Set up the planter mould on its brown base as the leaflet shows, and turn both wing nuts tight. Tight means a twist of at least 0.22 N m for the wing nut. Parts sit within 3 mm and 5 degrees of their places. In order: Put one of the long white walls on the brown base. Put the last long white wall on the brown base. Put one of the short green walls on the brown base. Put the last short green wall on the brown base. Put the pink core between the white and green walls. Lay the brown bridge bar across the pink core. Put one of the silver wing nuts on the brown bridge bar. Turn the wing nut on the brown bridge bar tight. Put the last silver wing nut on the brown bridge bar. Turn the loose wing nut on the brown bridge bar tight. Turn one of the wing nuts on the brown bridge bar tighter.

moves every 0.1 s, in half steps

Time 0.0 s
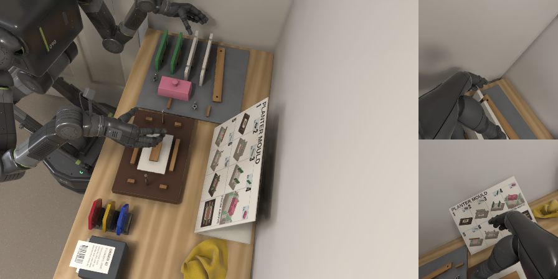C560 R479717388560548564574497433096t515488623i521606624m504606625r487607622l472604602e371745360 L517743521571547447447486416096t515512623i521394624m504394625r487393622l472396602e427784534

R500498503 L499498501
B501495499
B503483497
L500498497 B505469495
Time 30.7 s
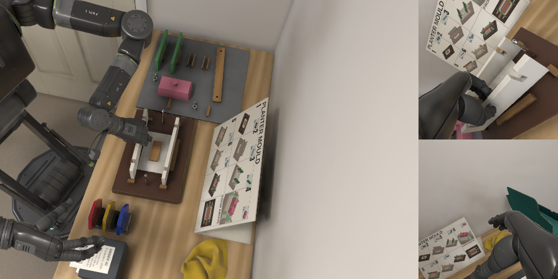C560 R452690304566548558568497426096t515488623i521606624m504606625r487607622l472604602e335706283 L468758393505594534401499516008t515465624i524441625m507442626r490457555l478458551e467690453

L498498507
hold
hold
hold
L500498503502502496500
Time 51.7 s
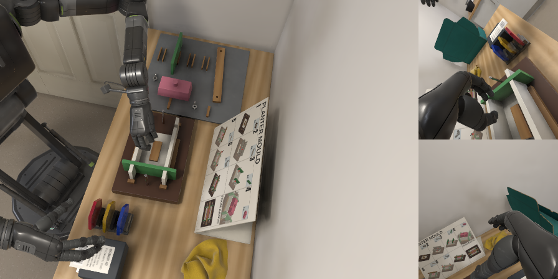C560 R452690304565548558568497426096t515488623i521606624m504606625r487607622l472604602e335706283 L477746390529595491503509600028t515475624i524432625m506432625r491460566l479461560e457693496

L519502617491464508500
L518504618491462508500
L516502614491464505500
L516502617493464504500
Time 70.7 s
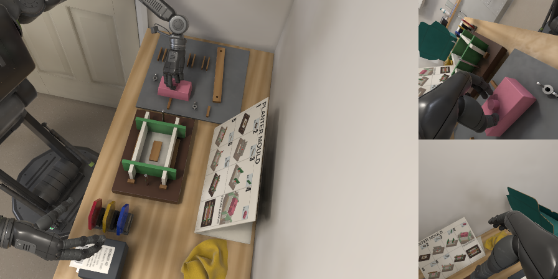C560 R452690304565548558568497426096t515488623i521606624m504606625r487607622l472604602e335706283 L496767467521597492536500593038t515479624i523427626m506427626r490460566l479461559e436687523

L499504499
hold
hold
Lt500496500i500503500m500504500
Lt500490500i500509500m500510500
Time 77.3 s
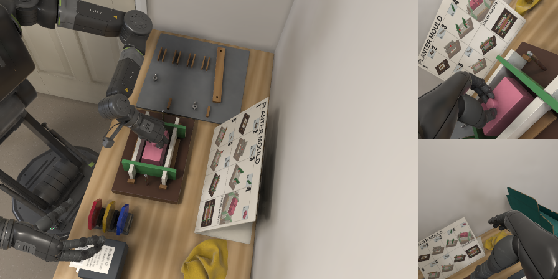C560 R452690304565548558568497426096t515488623i521606624m504606625r487607622l472604602e335706283 L482756392507597523406499534015t515468624i524438625m507439624r490457556l478459551e463704469

hold
hold
L498498504496498501500
L500500506493498501500
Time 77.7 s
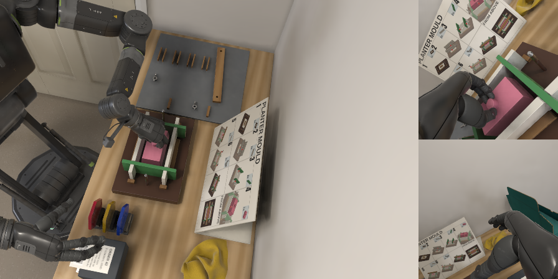C560 R452690304565548558568497426096t515488623i521606624m504606625r487607622l472604602e335706283 L482757392507597521406499533015t515468624i524438625m507439624r490457556l478459551e463704469

L501502507493498501500
L500504506496498501500
L499508501
L499508501499500501500
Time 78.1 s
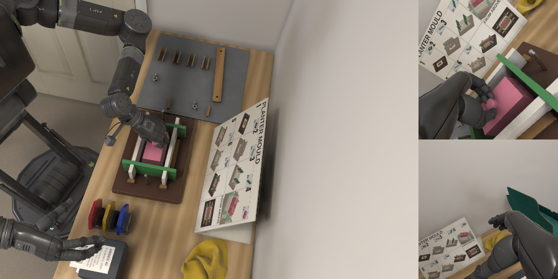C560 R452690304565548558568497426096t515488623i521606624m504606625r487607622l472604602e335706283 L482759392506598519405499532015t515468624i524438625m507439624r490457556l478459551e462705471

L499508501
L500506503
L499506501
hold
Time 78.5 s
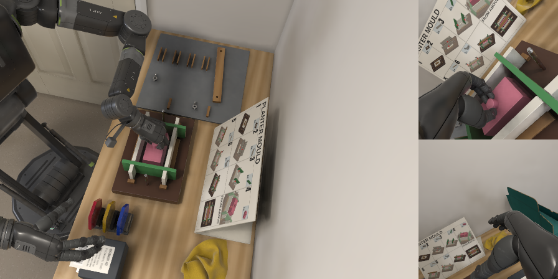C560 R452690304566548558568497426096t515488623i521606624m504606625r487607622l472604602e335706283 L482760392506598518405499532015t515468624i523438625m507439624r490457556l478459551e462706471

Lt500487496i499504499
hold
L499500501
hold
hold
L499496501
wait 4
L499496501
hold
hold
L499498501t500491497i500503499m499505498
Lt500497500i500501500m500502500
Lt500501500i500499500m500499500
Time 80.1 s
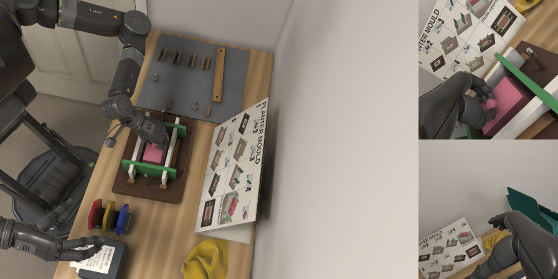C560 R452690304566548558568497426096t515488623i521606624m504606625r487607622l472604602e335706283 L482760392506598518405499532016t514469624i524437625m506439625r490457556l478459551e462706471

Lt500501500i500498500m501499500
Lt500502500i500498500m500498500
Lt500502500i500497500m500497500
Lt500507500i500494500m500493500r500501502l500501501
Lm500493500r500502504
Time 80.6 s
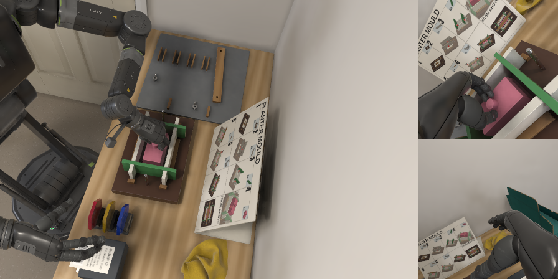C560 R452690304566548558568497426096t515488623i521606624m504606625r487607622l472604602e335706283 L482760392505598518405499532027t514474624i524432625m507433625r490458557l478459552e462706471

Ll501502505
Li500498500r500501506l501501504
L500496503t501501500
L498488504r500500504l500500502
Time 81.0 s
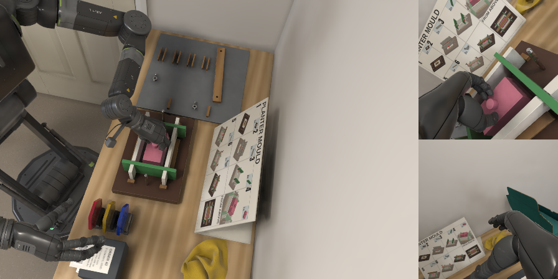C560 R452690304566548558568497426096t515488623i521606624m504606625r487607622l472604602e335706283 L482760392505598518405499532033t515477624i524429625m506429625r490459563l479460556e462706471

L500474506
L504454516r500500502l500500502
L508436529t500504500i500496500m500496500l500500502
L514426550497496500500t500509500i500492500m500491500
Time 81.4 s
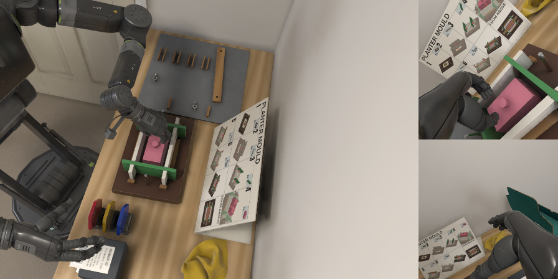C560 R452690304565548558568497426096t515488623i521606624m504606625r487607622l472604602e335706283 L483751396506598518405499532038t515479624i524427625m506427625r490459565l478461558e462703474

L519424570496496501500t500508500r500500501
L526428586496494501500l501500501e488452583
L528436594496494501500e479452591
L534442600496494501500e467458597
